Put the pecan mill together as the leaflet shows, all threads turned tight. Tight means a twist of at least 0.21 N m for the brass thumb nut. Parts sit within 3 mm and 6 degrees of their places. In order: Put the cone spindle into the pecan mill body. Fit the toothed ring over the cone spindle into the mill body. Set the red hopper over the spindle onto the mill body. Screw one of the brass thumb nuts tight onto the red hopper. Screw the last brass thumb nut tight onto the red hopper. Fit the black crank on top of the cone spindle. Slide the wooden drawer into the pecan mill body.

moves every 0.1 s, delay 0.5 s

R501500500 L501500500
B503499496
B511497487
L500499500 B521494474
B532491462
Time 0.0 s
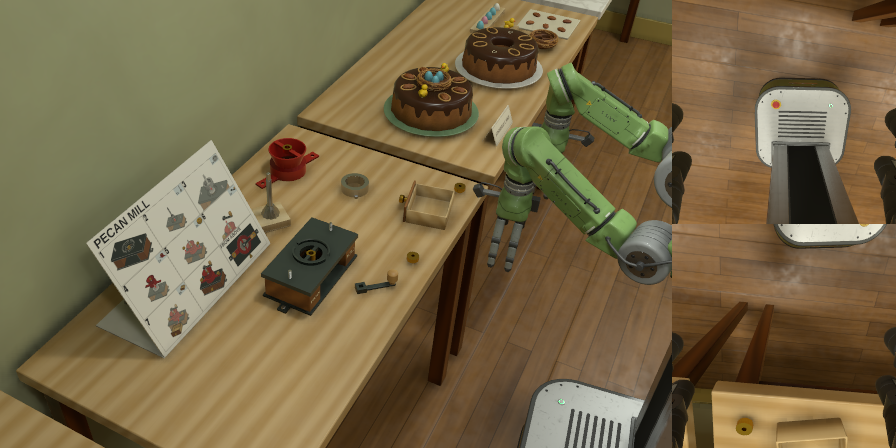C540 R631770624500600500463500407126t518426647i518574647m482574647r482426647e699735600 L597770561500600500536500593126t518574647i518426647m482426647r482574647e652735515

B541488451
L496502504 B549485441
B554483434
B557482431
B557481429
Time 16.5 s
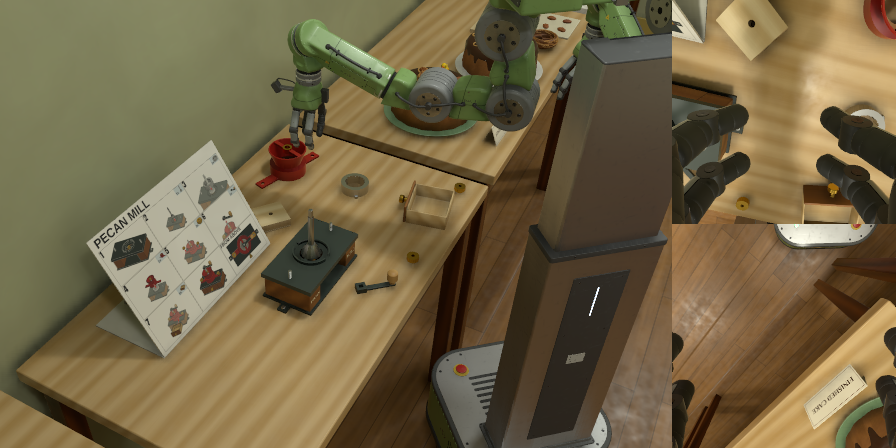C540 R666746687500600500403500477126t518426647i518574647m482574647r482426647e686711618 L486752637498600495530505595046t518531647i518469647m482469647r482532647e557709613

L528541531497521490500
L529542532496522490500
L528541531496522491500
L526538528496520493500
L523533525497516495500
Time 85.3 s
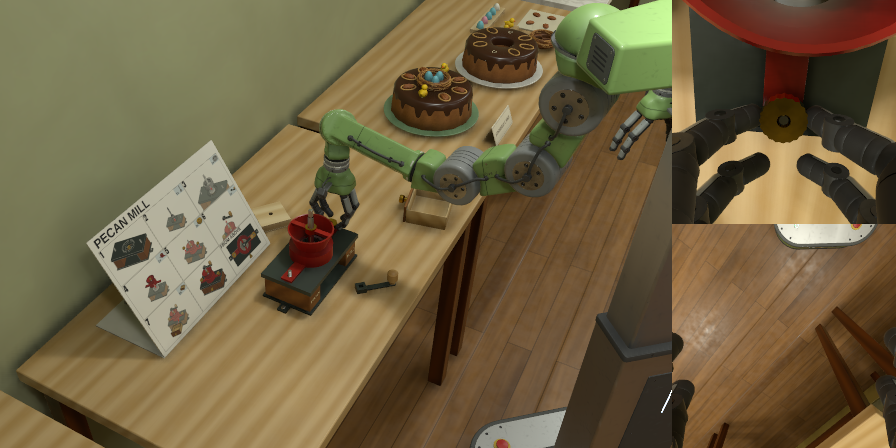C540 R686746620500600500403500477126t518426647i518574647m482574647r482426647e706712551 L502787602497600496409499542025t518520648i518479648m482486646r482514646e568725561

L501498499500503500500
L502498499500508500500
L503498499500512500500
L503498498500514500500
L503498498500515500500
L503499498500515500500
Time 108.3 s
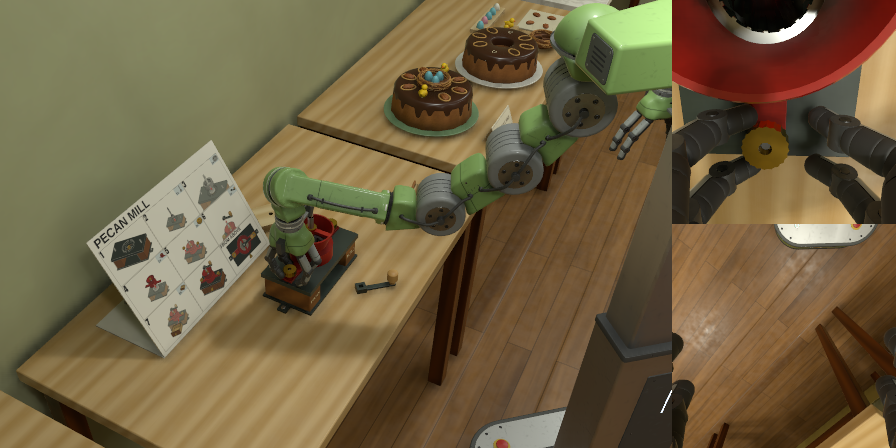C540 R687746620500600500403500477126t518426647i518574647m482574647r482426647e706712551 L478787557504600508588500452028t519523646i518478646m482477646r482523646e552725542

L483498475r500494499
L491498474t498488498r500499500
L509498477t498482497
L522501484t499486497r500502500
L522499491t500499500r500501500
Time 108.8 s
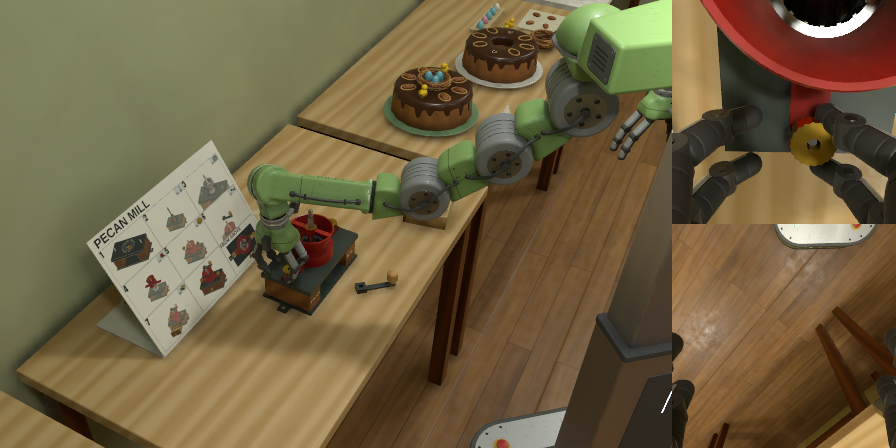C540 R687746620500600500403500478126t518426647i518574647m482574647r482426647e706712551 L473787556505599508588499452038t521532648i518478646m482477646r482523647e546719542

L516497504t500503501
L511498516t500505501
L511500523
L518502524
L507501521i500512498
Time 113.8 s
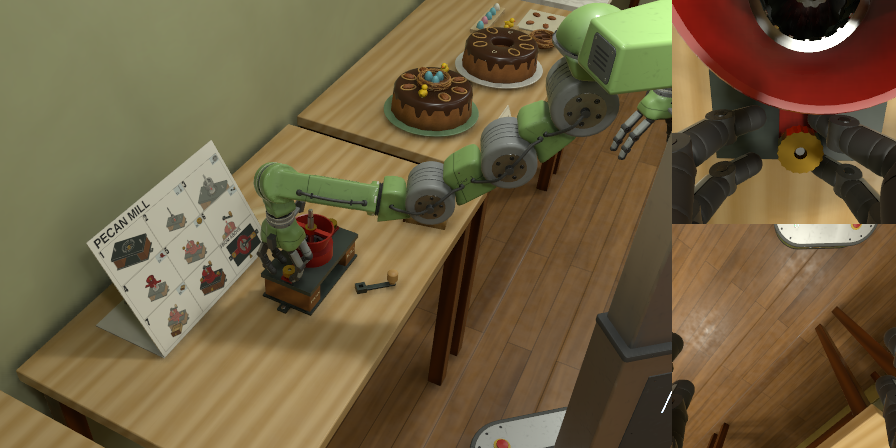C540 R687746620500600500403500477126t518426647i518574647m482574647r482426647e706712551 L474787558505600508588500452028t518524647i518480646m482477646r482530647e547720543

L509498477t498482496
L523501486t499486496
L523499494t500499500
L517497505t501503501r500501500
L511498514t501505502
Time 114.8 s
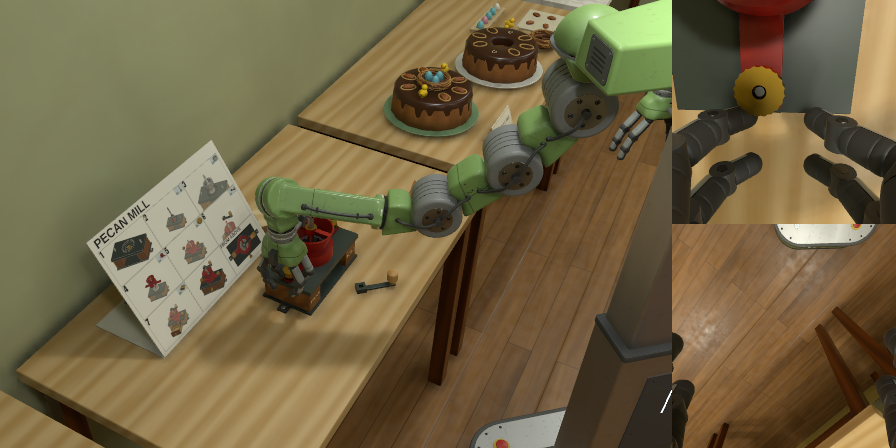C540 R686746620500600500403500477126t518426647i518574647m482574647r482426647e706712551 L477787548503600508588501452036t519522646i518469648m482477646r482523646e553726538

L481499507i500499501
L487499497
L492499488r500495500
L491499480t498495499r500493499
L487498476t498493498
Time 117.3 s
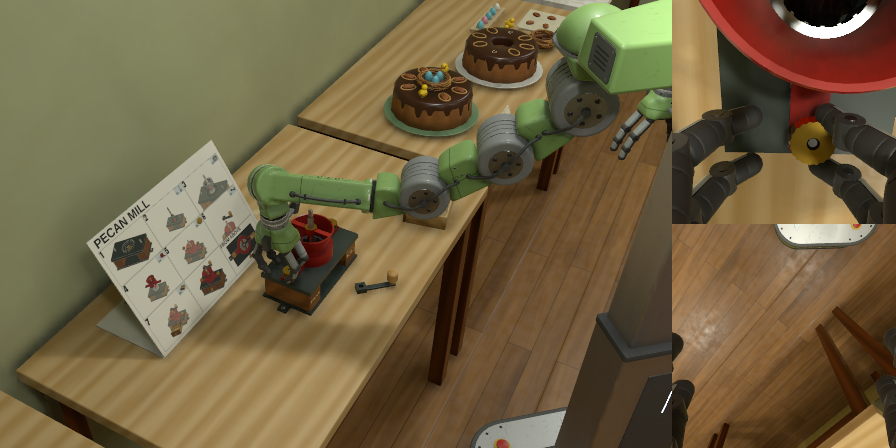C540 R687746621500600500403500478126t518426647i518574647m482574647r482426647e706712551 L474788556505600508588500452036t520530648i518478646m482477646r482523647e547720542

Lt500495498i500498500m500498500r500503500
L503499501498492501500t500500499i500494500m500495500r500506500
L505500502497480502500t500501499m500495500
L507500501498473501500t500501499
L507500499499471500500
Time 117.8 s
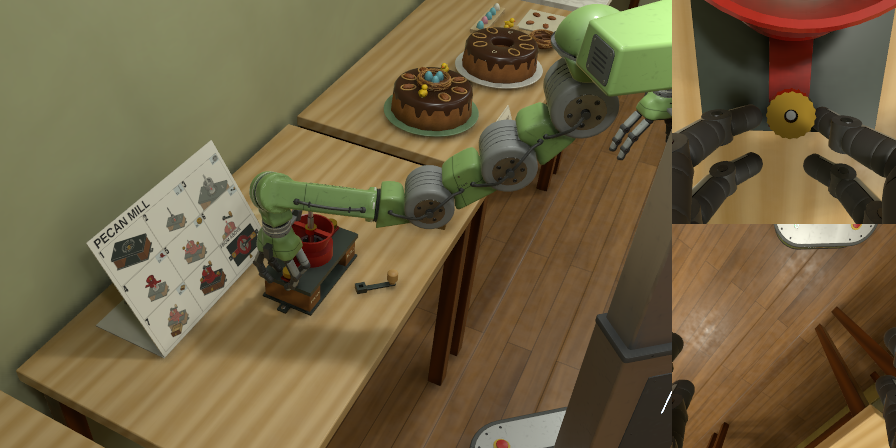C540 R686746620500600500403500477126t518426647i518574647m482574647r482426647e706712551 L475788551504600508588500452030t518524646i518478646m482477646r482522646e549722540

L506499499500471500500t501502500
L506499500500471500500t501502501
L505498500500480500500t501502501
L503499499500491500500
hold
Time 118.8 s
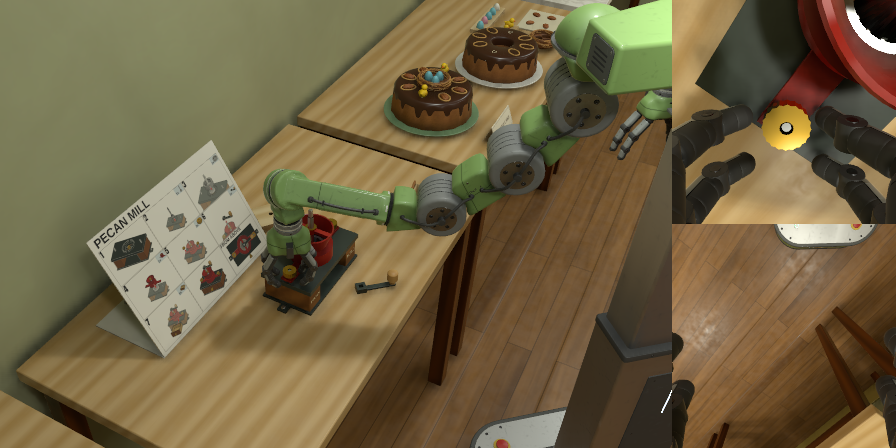C540 R686746620500600500403500477126t518426647i518574647m482574647r482426647e706712551 L478788552499600506599500513040t519528646i518472646m482472646r482528646e555728540

L503498499
hold
hold
L501499498
L501499497
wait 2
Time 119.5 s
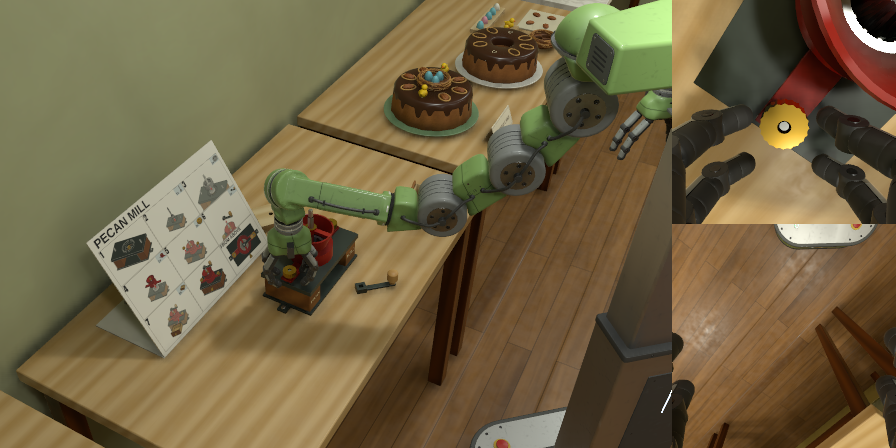C540 R686746620500600500403500477126t518426647i518574647m482574647r482426647e706712551 L478788552499600506599500512040t519528646i518472646m482472646r482528646e556728540

L501499499
hold
Lt500498500i500502500m500503500r500497500
Lt500492500i500508500m500508500r500492500
Lt500489500i500511500m500512500r500488500
Lt500489500i500511500m500512500r500488500
Lt500499499i500502499m500502499r500498499
Lt500491496i500514495m500511495r500489495
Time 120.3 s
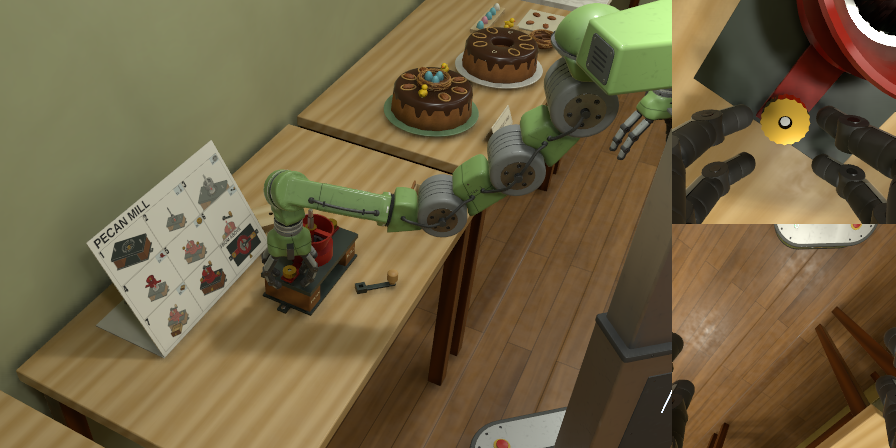C540 R686746620500600500403500477126t518426647i518574647m482574647r482426647e706712551 L478788551499600506599500512040t519528646i518472646m482473646r482528646e556728540

Lt500482491i500526487m500521488r500479488
Lt500478490i500532484m500527486r500473486
Li500530485m500518490r500482490
Lt499476490i500532485m500517492r500483492
hold
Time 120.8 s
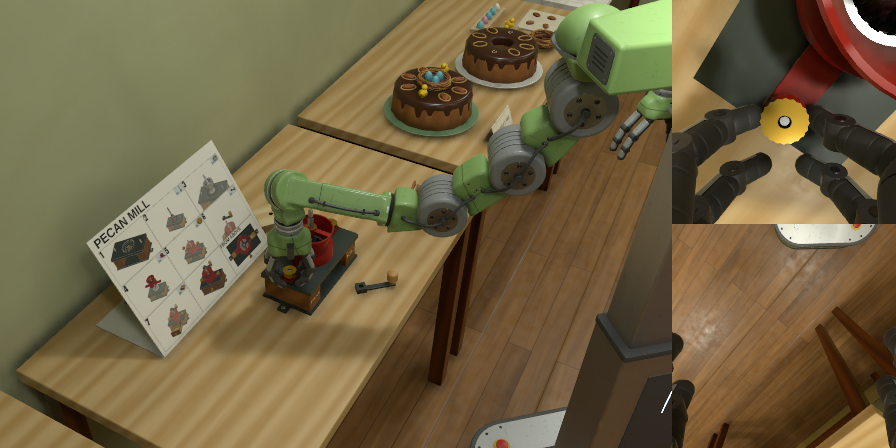C540 R687746620500600500403500477126t518426647i518574647m482574647r482426647e706712551 L478788551499600506599500512025t519521646i518479646m482485645r482516645e556728540

L501498499500502500500
L500498499500503500500
L500498499500504500500
L500498499500505501500
L500498499500505501500
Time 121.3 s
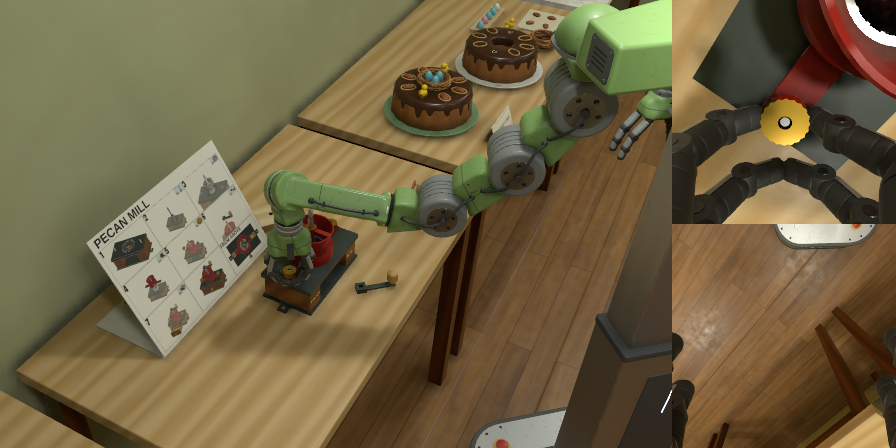C540 R686746620500600500403500477126t518426647i518574647m482574647r482426647e706712551 L478788551499600505599500512023t519519646i518480646m482495641r482505641e556728540

L500498499500504500500
L500498499500504500500
L500498499500505500500
L500498499500505500500
L501499499500499500500
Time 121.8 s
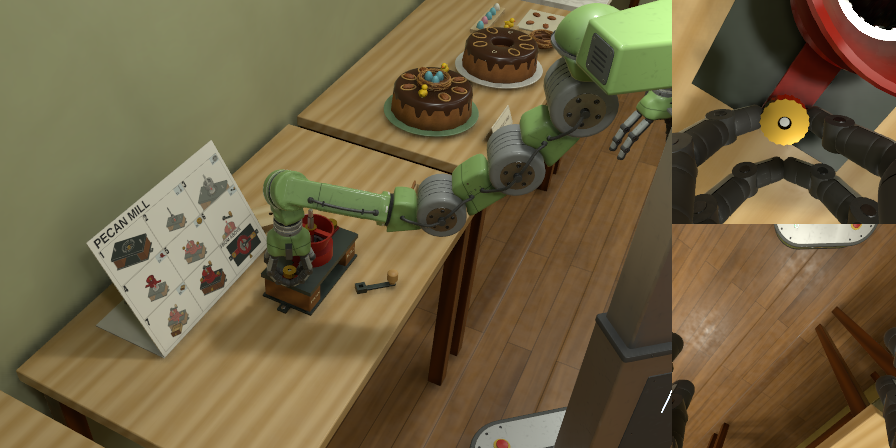C540 R686746620500600500403500477126t518426647i518574647m482574647r482426647e706712551 L478788551499600505600500505023t518519646i518480646m482495641r482505641e555728540

L502499499
hold
hold
hold
L500498499500504500500
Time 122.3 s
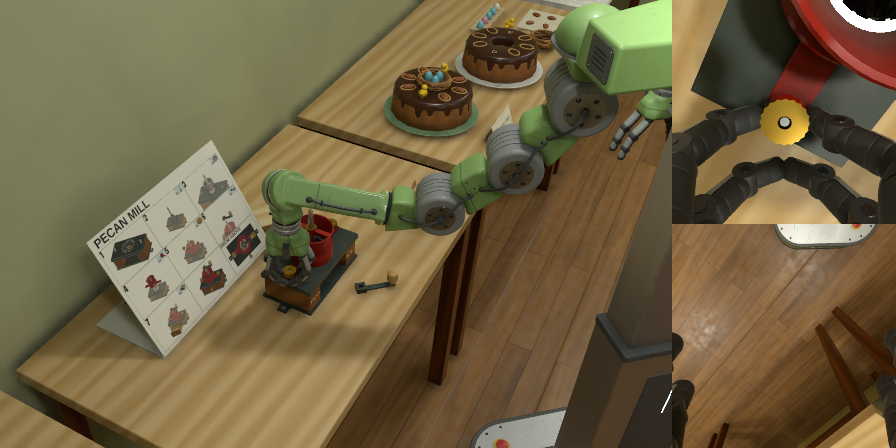C540 R686746620500600500403500477126t518426647i518574647m482574647r482426647e706712551 L478788551500600505600500501023t518519646i518481646m482495641r482505641e555727540

L499498499501507500500i500533483m500517490r500483490
L499498499501509501500
L499498499500509501500
L500498499500506500500
L500498499500503500500
hold
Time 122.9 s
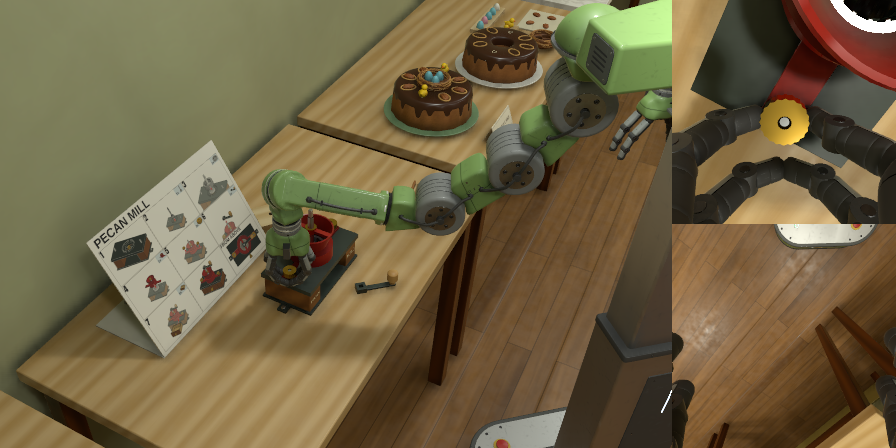C540 R686746620500600500403500477126t518426647i518574647m482574647r482426647e706712551 L478788551500600505600500497023t518519646i518480646m482495641r482505641e554727540

hold
L500498499500506500500
L499498499500512500500
L498498500500515500500
L499498500500515501500
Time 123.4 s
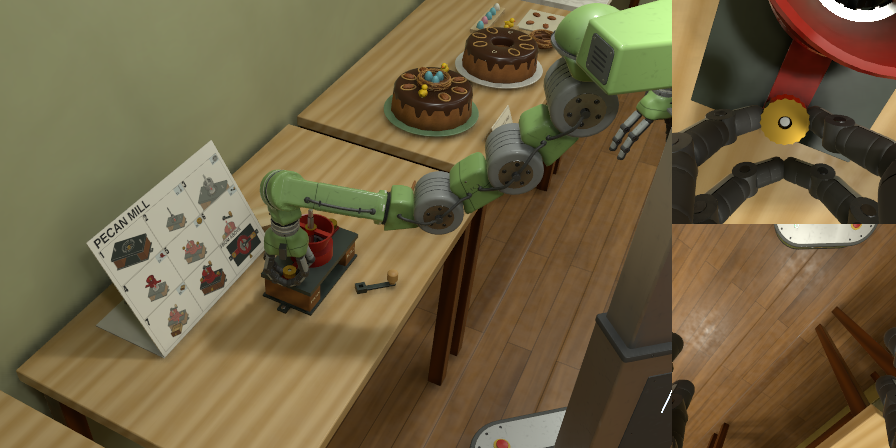C540 R686746620500600500403500477126t518426647i518574647m482574647r482426647e706712551 L477788551501600505599500488023t519520646i518481646m482495641r482505641e554726540

L499498499500515501500
L498498499500515500500
L498498499500515500500
L498498498500515500500i499532484
L498498498500515501500
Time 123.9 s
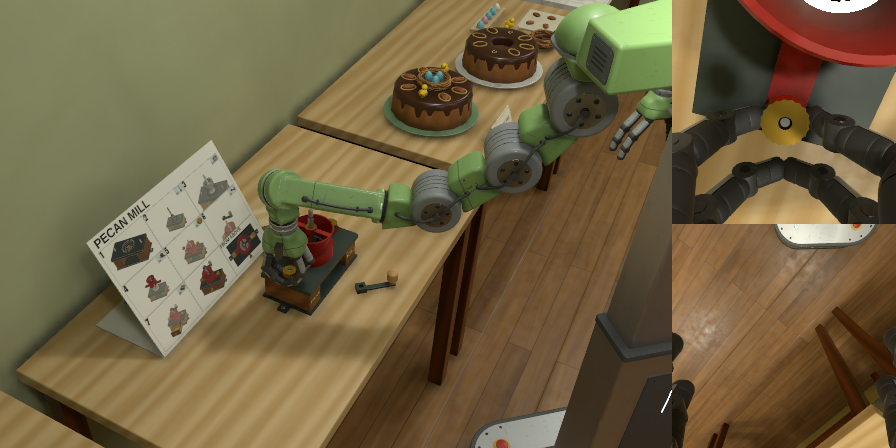C540 R686746620500600500403500477126t518426647i518574647m482574647r482426647e706712551 L477788552502600505596500470023t519519646i518481646m482495641r482505641e553725541

L498498498500514501500
L499498499500509500500
L500498499
hold
hold
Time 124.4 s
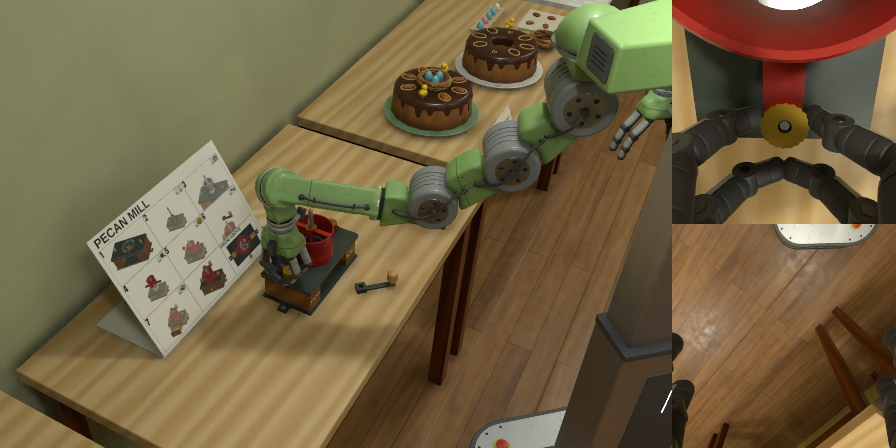C540 R686746620500600500403500477126t518426647i518574647m482574647r482426647e706712551 L476788552503600504585500447022t519519646i518481646m482495641r482505641e551724541

L500498499501506501500
L499498500501512501500
L499498501500515500500
L499498501500515500500
L499498501500515500500
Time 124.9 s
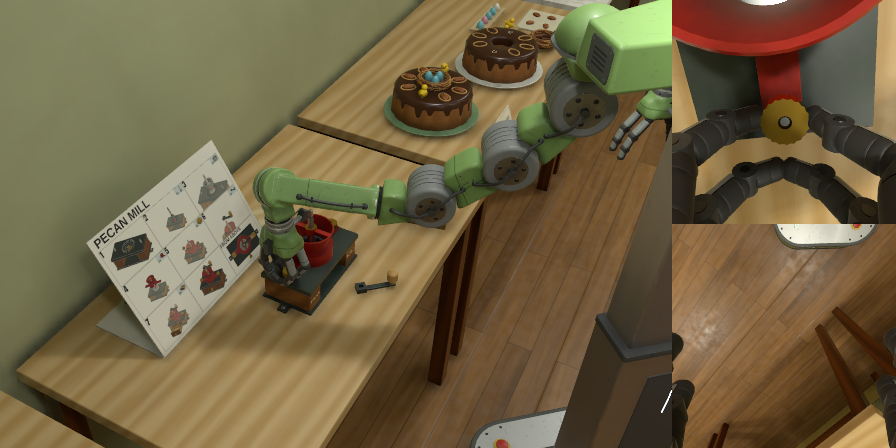C540 R686746620500600500403500477126t518426647i518574647m482574647r482426647e706712551 L475788552503600504580500441022t519519646i518481646m482495641r482505641e550723541

L500498501500516500500
L500498502500516500500
L500498502500515500500
L500498502500515500500
L500498501500515500500
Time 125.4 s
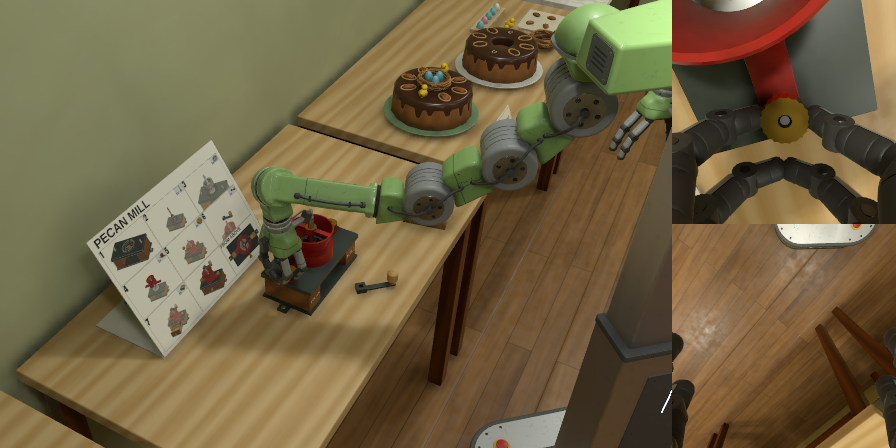C540 R686746620500600500403500477126t518426647i518574647m482574647r482426647e706712551 L474788553504600503565500424023t519519646i518481646m482495641r482505641e549721542

L500498500500510501500
hold
hold
hold
L501499499500500500500
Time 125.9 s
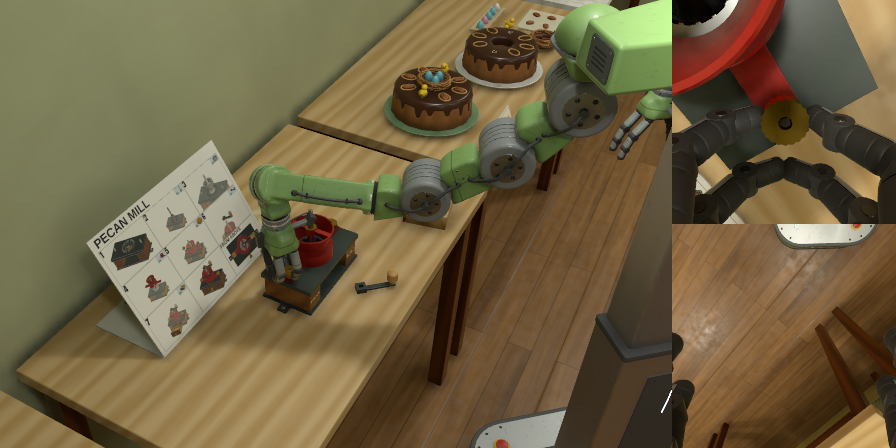C540 R687746620500600500403500477126t518426647i518574647m482574647r482426647e706712551 L474788554505600502542500409022t519519646i518481646m482495641r482505641e547720543

hold
hold
hold
L501499499
hold
hold
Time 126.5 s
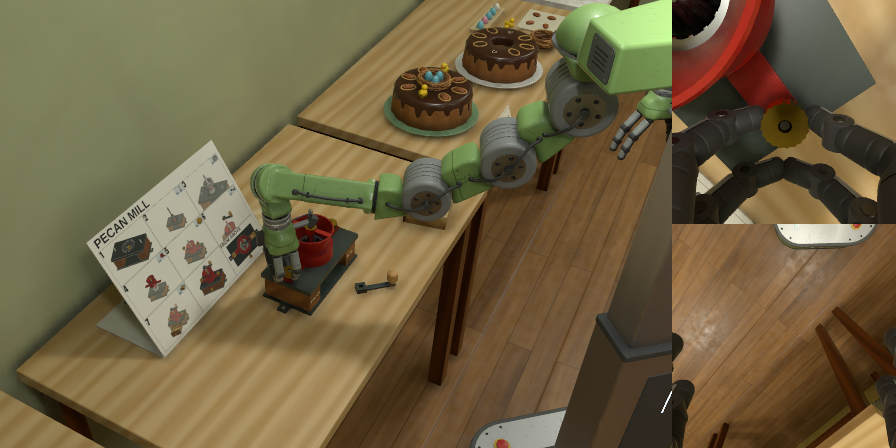C540 R686746620500600500403500477126t518426647i518574647m482574647r482426647e706712551 L474788554505600502540500408022t519519646i518481646m482495641r482505641e548720543

Lm500516490r500484490
Li500530486m500515491r500485491
Lt500489496i500515495m500506496r500494496
Lt500501500i500501500m500497500r500502500
Li500499500m500496500r500504500
Lt500501500i500499500m500496501r500504501
Lt500501500i500498500r500504501
Lt500503500i500497500m500497501
Lt499508500i500491500m500486503r500514503
Li500493500m500484504r500515504
Lt499503500i500496500m500485503r500514503
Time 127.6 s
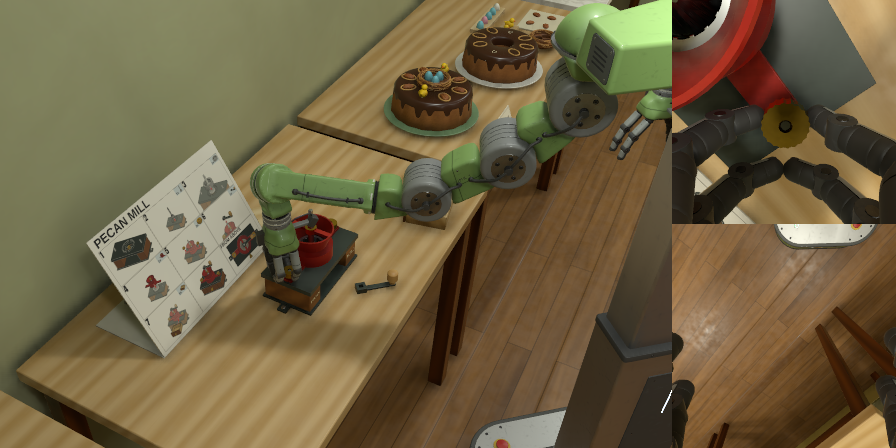C540 R686746620500600500403500477126t518426647i518574647m482574647r482426647e706712551 L474788554505600502540500408026t519522647i518479646m482491641r482509641e548720543

Lm500491502r500508502
L501499498500492500500
L500499495501478500500r500503501
L500499493501469500500r500501501
L503499494500467500500
L505499495500466500500
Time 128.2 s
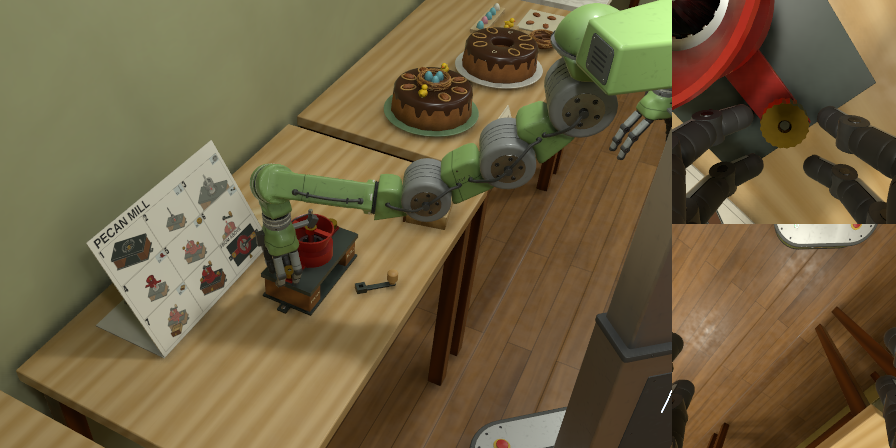C540 R686746620500600500403500477126t518426647i518574647m482574647r482426647e706712551 L474788554505600502540500408041t518529647i518472646m482475645r482525645e548720543

L506499496500466500500
L505498498500475500500
L503499499500488500500
hold
hold
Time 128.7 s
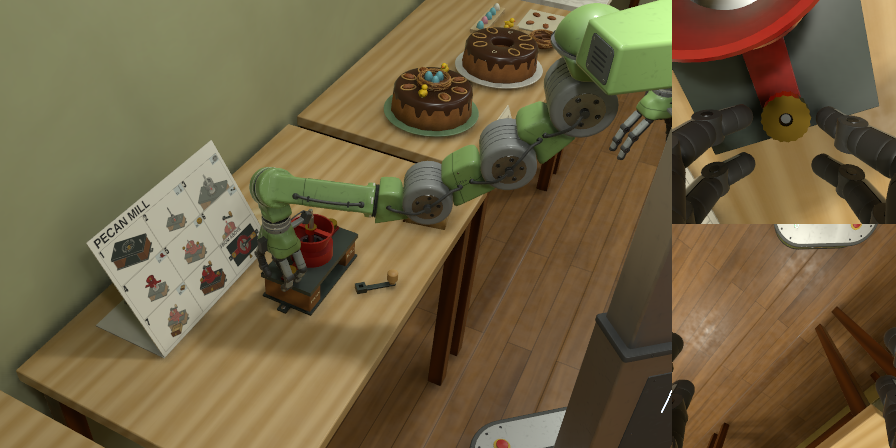C540 R686746620500600500403500477126t518426647i518574647m482574647r482426647e706712551 L474788552504600504575500434040t518528647i518472646m482472646r482528647e550722541

Lt500499500r500499500
Lt500494500i500506500m500505500r500493500
Lt500488500i500511500m500511500r500488500
Lt500488500i500511500m500511500r500487500
Lt500500499i500511500m500511500r500494499
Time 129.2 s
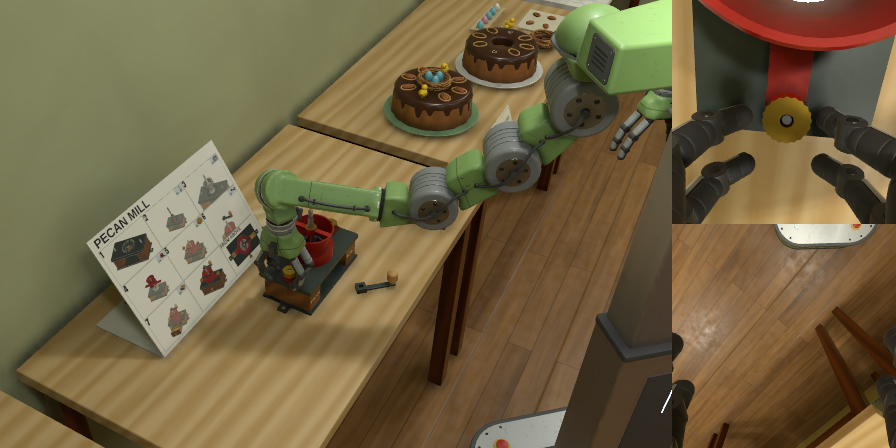C540 R686746620500600500403500477126t518426647i518574647m482574647r482426647e706712551 L475788552502600505591500459040t518528647i518472646m482472646r482528647e551724540

Lt500502499i500499500m500504500r500495499
Lm500504500
Lt500485496i500514494m500511495r500487495
Lt500477492i500528488m500523489r500476488
Lt500472488i500535482m500528483r500470483
Lm500521487r500478487
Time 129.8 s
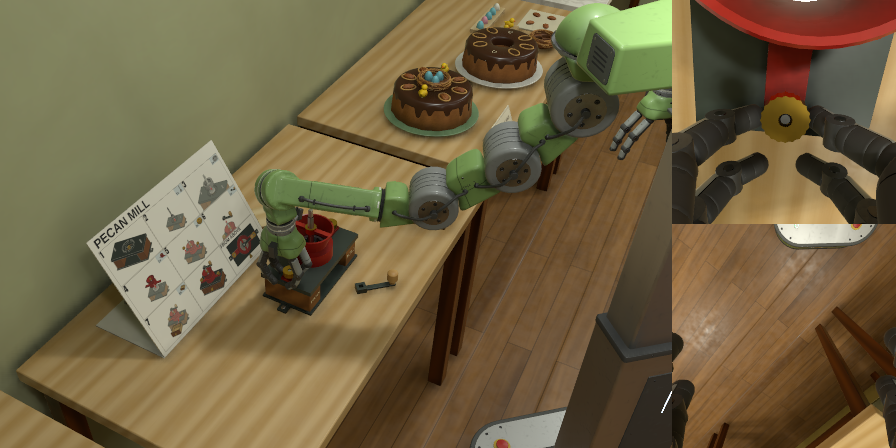C540 R687746620500600500403500477126t518426647i518574647m482574647r482426647e706712551 L476788551502600505591500458027t518523647i518480648m482485646r482515646e551724540

L501498500
hold
L501498500500504501500
L500498501500509501500
L500498502500513500500
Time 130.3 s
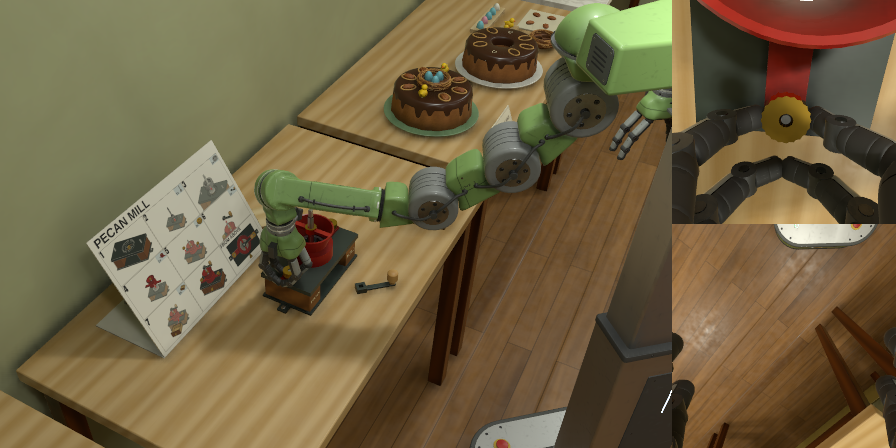C540 R686746620500600500403500477126t518426647i518574647m482574647r482426647e706712551 L476788551502600505591500459023t518520647i518481646m482494642r482504642e551724540

L500498502500515500500
L500498503501515500500
L501498503501515500500
L501498503500511500500
L502498502500506500500
hold
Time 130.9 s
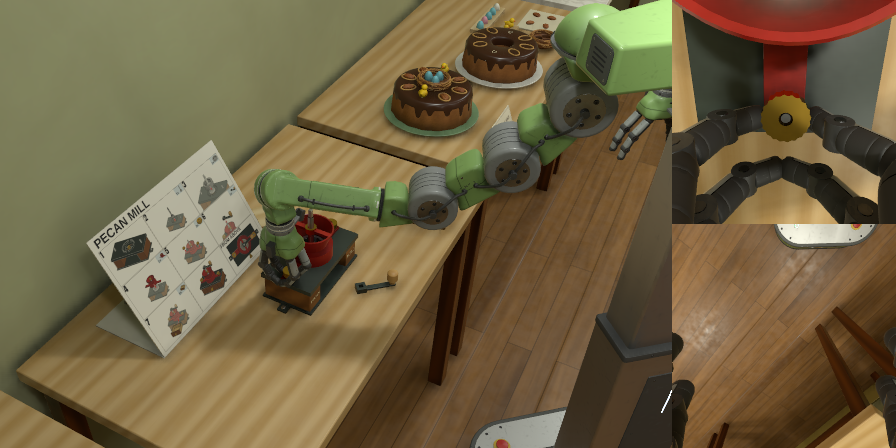C540 R686746620500600500403500477126t518426647i518574647m482574647r482426647e706712551 L475788551502600504585500447022t518520646i518481646m482494642r482504642e550723541

hold
hold
L502498501500504500500
L502498502500508500500
L501498502500510500500
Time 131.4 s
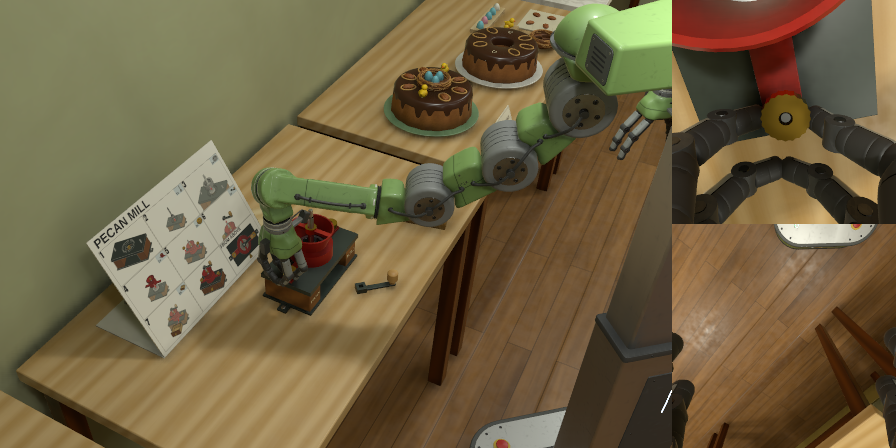C540 R686746620500600500403500477126t518426647i518574647m482574647r482426647e706712551 L474788552503600504574500432022t519520646i518481646m482494642r482504642e549722541

L501498502501509500500
L502498501501506500500
hold
hold
L501498501500505500500
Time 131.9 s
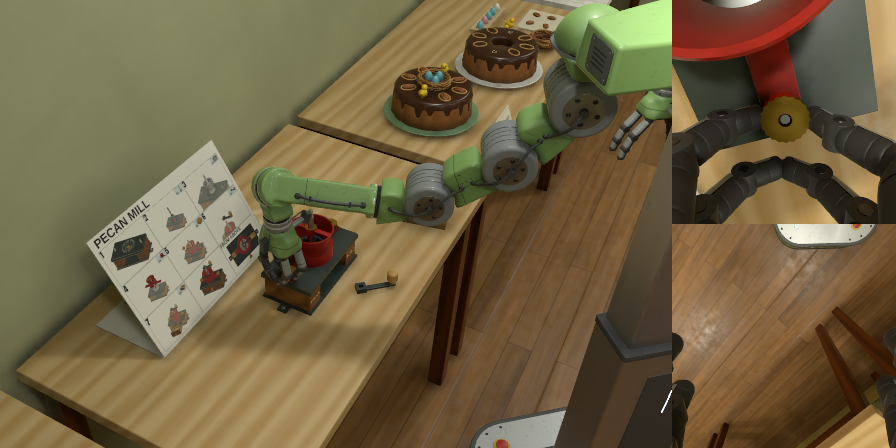C540 R686746620500600500403500477126t518426647i518574647m482574647r482426647e706712551 L474788553503600503568500426022t519520646i518481646m482494642r482504642e549722542

L501497501500509500500
L501497501500510500500
L501498501500509500500
L501498501500507500500
Li501534483m500520488
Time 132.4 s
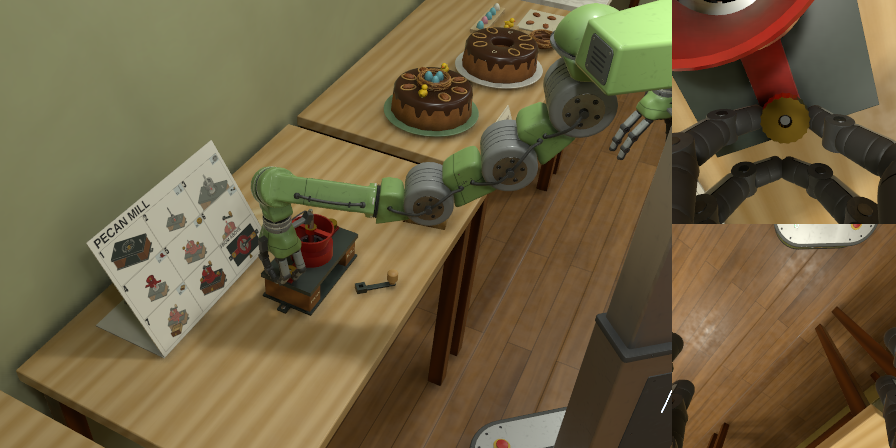C540 R686746620500600500403500477126t518426647i518574647m482574647r482426647e706712551 L474788553503600504562501422022t519520646i518481646m482494642r482504642e549722542

hold
hold
Li501535483
Li501535483
L500498499500503500500i502535483
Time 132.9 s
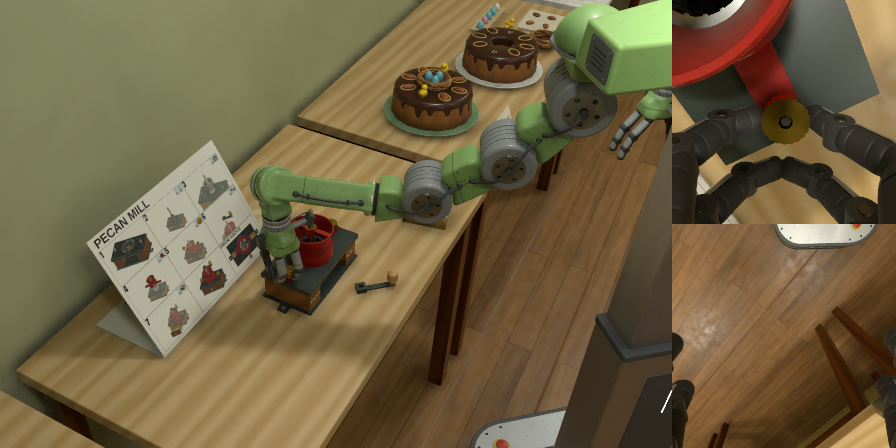C540 R686746620500600500403500477126t518426647i518574647m482574647r482426647e706712551 L474788554504600503553500415023t520520646i518481646m482494642r482504642e548721542

L499498499500506500500i502535483
L499498500500509500500i502535483
L499498500500510500500i502534483
L498498500500508500500i502534483
L498498499i502534483
L499497498500502501500i502533483
Li502534483
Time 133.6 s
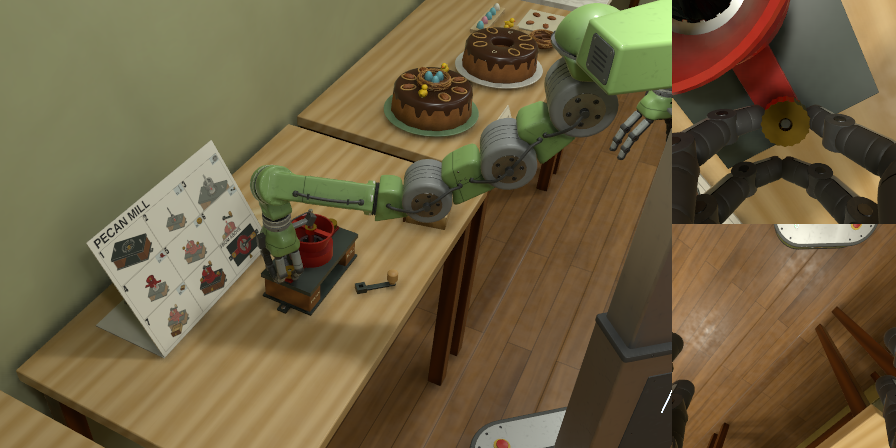C540 R687746620500600500403500477126t518426647i518574647m482574647r482426647e706712551 L474788554504600503548500412022t519520646i518481646m482494642r482504642e548720542

L498498498i502534483
Li503534483
Li503533483
L501499499500500500500i503534483
Li503534483
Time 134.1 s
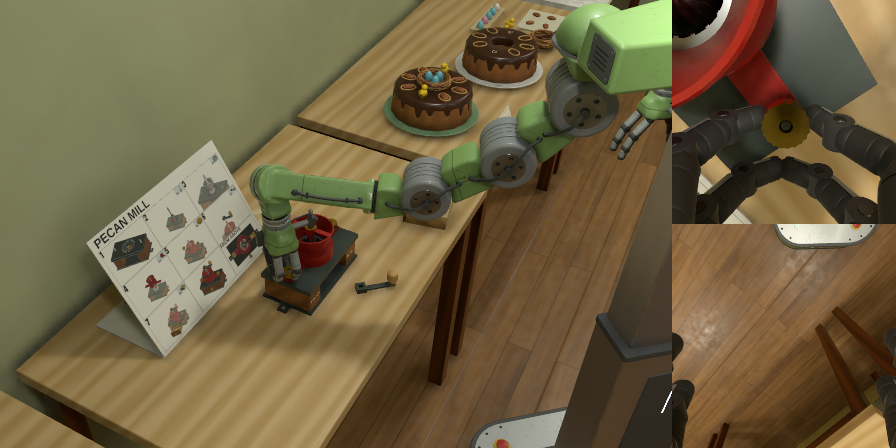C540 R687746620500600500403500477126t518426647i518574647m482574647r482426647e706712551 L474788554505600503540500408022t520519646i518482646m482494642r482504642e548720543

Li503534483
Li503533483
L501499499500500500500i503533483
Li503534483
Lr500480488
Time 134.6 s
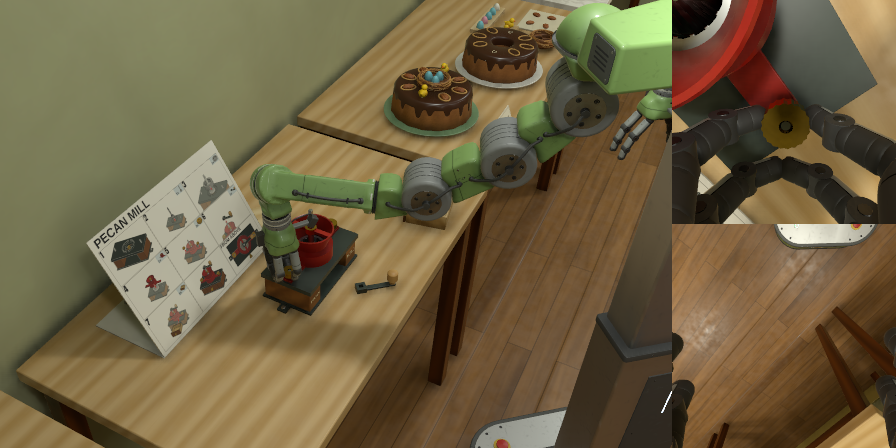C540 R687746620500600500403500477126t518426647i518574647m482574647r482426647e706712551 L474788555505600503541500409021t519519646i518482646m482494642r482504642e548720543

Lm500519489
L501499499500500500500i500533483r500481488
Lm500518489
Lr500482488
Lm500517489r500483488
Lt499480492i500528487m500513491r500487491
Lt500492497i500511496m500502497r500498497
Lt500501500i500500501m500495501r500505501
Lt500501500i500499500m500494501r500506501
Lt500501500i500499500m500494502r500506502
Lt500502500i500498500m500496501r500504501
Lt500505499i500495499m500494501r500506501
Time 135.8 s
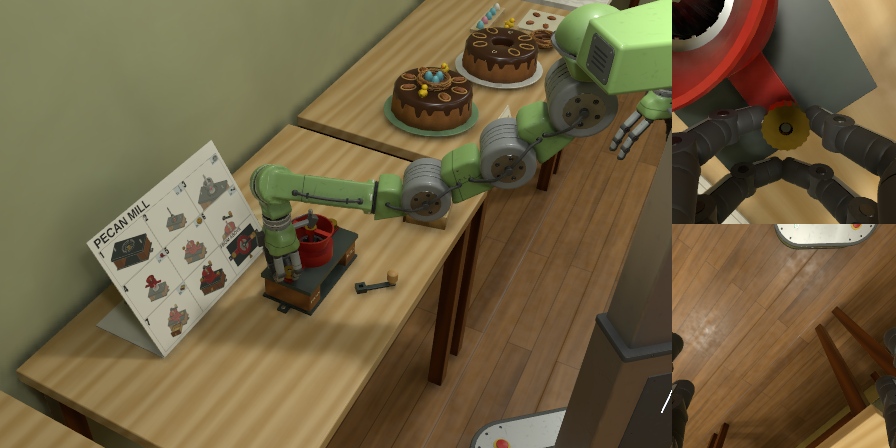C540 R686746620500600500403500477126t518426647i518574647m482574647r482426647e706712551 L475788555505600503541500409022t519520646i518482646m482493641r482505641e548720543

Lt499509500i500491500m500486503r500515503
Lt499506500i500493500m500486503r500516503
Lt499501500i500496500m500489503r500513503
L501499499500499500500
L501498497500489501500
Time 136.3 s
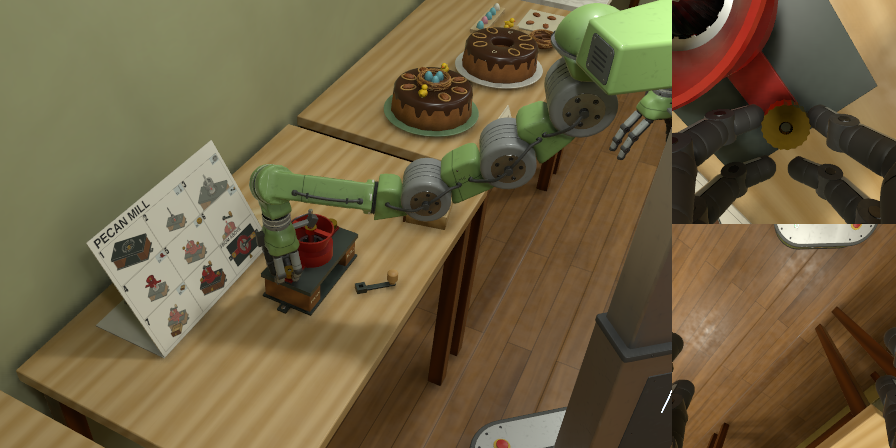C540 R686746620500600500403500477126t518426647i518574647m482574647r482426647e706712551 L474788554505600503541500409029t519524647i518478647m482486643r482512642e548720543

L500498494500476501500
L501498493500468500500
L503498494500467500500
L505499496500467500500
L506499497500468500500
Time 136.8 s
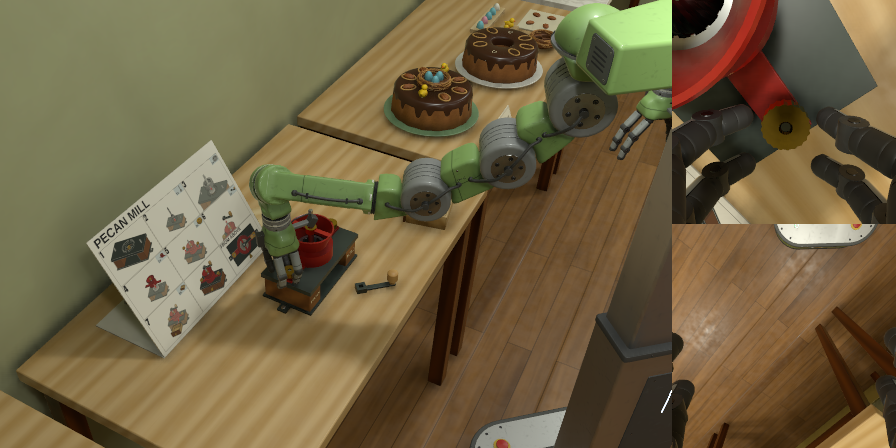C540 R686746620500600500403500477126t518426647i518574647m482574647r482426647e706712551 L474788554505600503546500411040t518528646i518472646m482472646r482528646e548720542

L505499498500479500500
L502499499500491500500
L501499499
hold
Lt500499500i500502500m500502500r500499500
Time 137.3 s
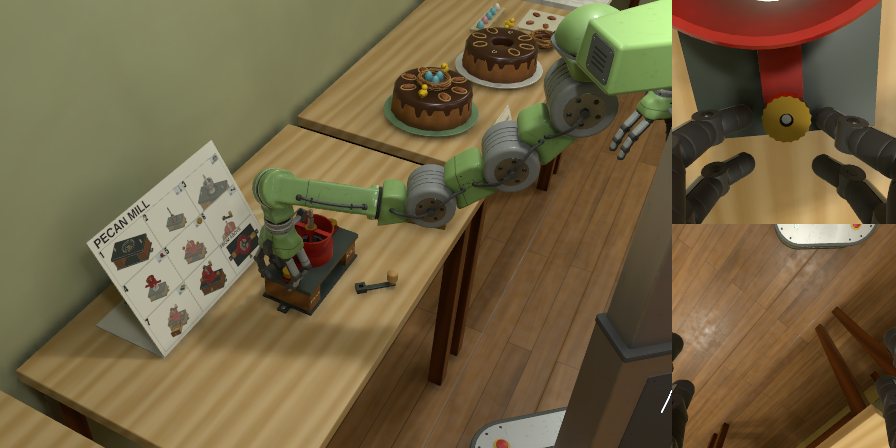C540 R686746620500600500403500477126t518426647i518574647m482574647r482426647e706712551 L475788552503600505587500452040t518528646i518472646m482472646r482528646e551723541

Lt500493500i500507500m500507500r500493500
Lt500489500i500512500m500512500r500489500
Lt500489500i500512500m500512500r500489500
Lt501500500i500507500m500507500
Lt500493497i500510496m500508497r500492497
Lt500483492i500523489m500518490r500482491
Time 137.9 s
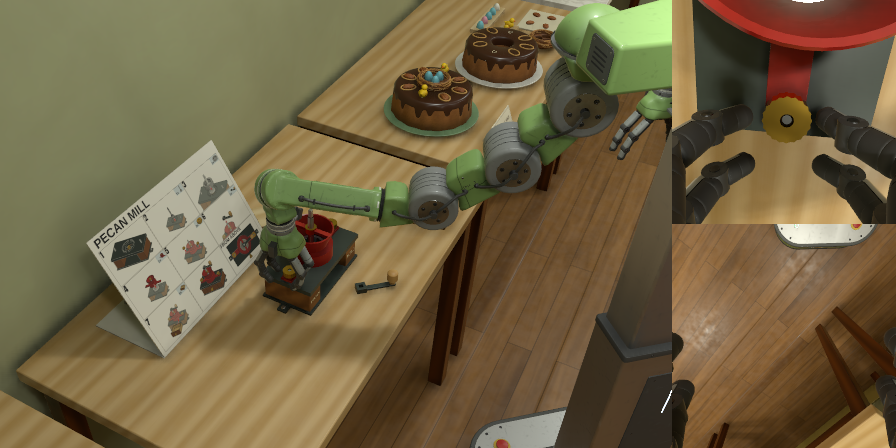C540 R686746620500600500403500477126t518426647i518574647m482574647r482426647e706712551 L476788552502600505591500459039t518527646i518472646m482473646r482528646e551724540

Lt500475489i500531483m500526485r500474486
Lm500520488r500480489
Lt500474489i500532484m500517491r500483491
L501498500500501501500
L500498500500506501500
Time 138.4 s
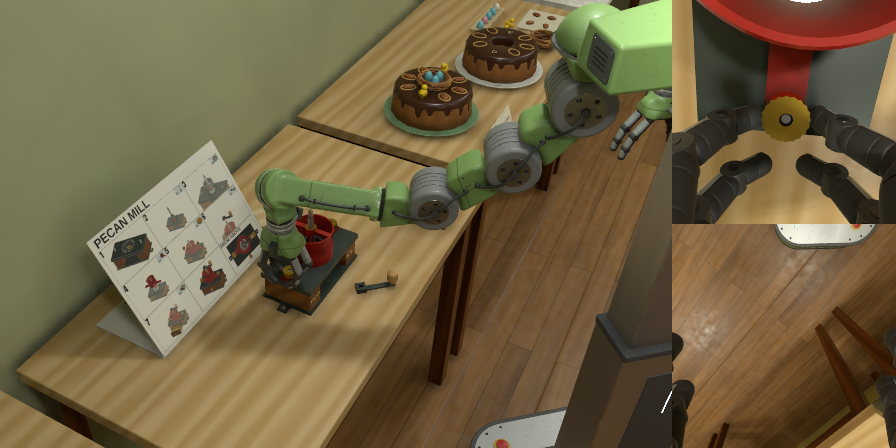C540 R686746620500600500403500477126t518426647i518574647m482574647r482426647e706712551 L476788552502600505591500459025t519522647i518481647m482487645r482514645e551724540

L500498501500511500500
L499498502500514500500
L499498502500515500500
L500498503501515500500
L501499503501514500500i501533483
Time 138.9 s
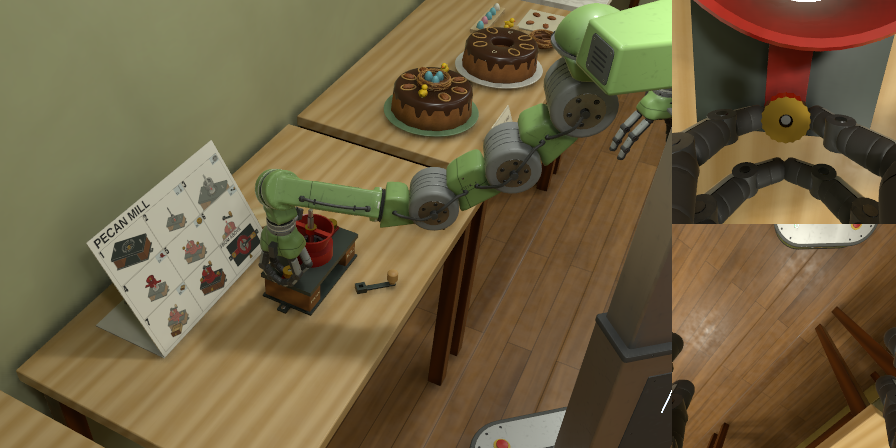C540 R686746620500600500403500477126t518426647i518574647m482574647r482426647e706712551 L476788551502600505590500456023t519520646i518481646m482495641r482506641e551724541

L501499503500509500500
L502498502500504500500
hold
hold
L501499501500504500500
